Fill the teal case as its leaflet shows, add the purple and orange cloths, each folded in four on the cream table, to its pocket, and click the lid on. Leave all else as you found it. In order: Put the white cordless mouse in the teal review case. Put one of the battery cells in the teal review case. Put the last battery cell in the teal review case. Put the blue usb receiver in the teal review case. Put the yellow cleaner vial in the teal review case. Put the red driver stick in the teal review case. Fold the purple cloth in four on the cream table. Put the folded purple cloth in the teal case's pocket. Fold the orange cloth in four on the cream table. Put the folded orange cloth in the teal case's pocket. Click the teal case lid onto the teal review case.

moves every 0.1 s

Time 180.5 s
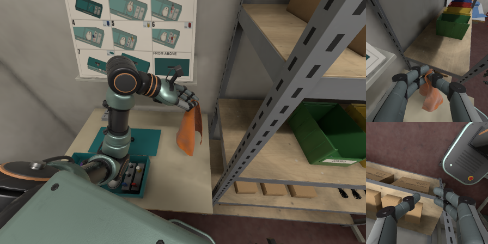C550 R572679245511598514403514481026t500478645i512521647m488521646e538613162 L505583341574561529531508405000t500507646i512496648m488496647e435618302 E522550

hold
hold
hold
hold
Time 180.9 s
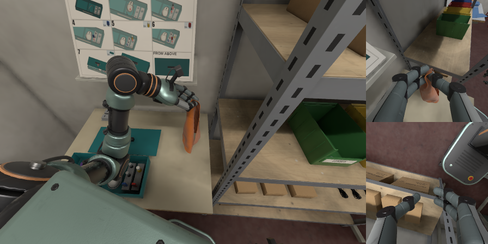C550 R572679245511598514403514481026t500478645i512521647m488521646e539613162 L505583341574561529531508405000t500507646i512496648m488496647e435618302 E522550

hold
hold
L500499498
hold
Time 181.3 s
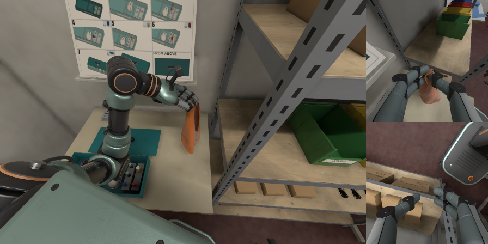C550 R572679245511598514403514481026t500478645i512521647m488521646e539613162 L505583341574561529531508405000t500507646i512496648m488496647e435618302 E522550

hold
L500499499
hold
hold
